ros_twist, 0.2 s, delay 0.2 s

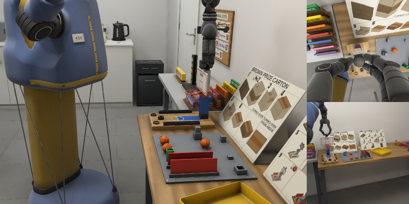R 786 81 275, 1 0 -100, 43 -90 0, 25, tips 0 -23 176, 15 24 178, -15 24 178. Base. Camera 1294 -1224 534, -49 82 -31, 86 52 2

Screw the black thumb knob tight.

twist: {linear: {x: 0.002, y: 0.004, z: -0.001}, angular: {x: 0.02, y: -0.02, z: -1.97}}
gripper: {position: 0.010}
thumb: {thumb_x: 0.000, thumb_y: 0.000, thumb_z: 0.000}
index: {index_x: 0.000, index_y: 0.000, index_z: 0.000}
middle: {middle_x: 0.000, middle_y: 0.000, middle_z: 0.000}
cmd_vel: {linear: {x: 0.000, y: 0.000}, angular: {z: 0.00}}
